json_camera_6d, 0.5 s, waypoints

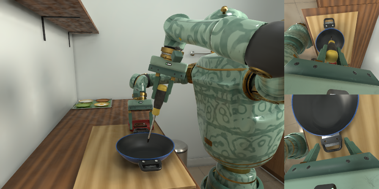R -4 145 842, 6 97 -23, -99 3 -10, 80. L 57 7 595, -24 95 21, -95 -27 14, 29. Base. Camera 384, -1 -98 -19
{"right": {"position": [-0.004, 0.145, 0.842], "rotation": [0.089, -0.233, -0.968, -0.994, 0.034, -0.100], "gripper": 0.080}, "left": {"position": [0.057, 0.007, 0.595], "rotation": [-0.190, 0.171, -0.967, -0.953, -0.269, 0.140], "gripper": 0.029}, "base": [0.000, 0.000, 0.000]}

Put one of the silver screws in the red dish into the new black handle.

{"right": {"position": [-0.006, 0.135, 0.855], "rotation": [0.096, -0.214, -0.972, -0.994, 0.034, -0.106], "gripper": 0.080}, "left": {"position": [0.058, 0.006, 0.596], "rotation": [-0.190, 0.170, -0.967, -0.953, -0.270, 0.140], "gripper": 0.019}, "base": [0.000, 0.000, 0.000]}
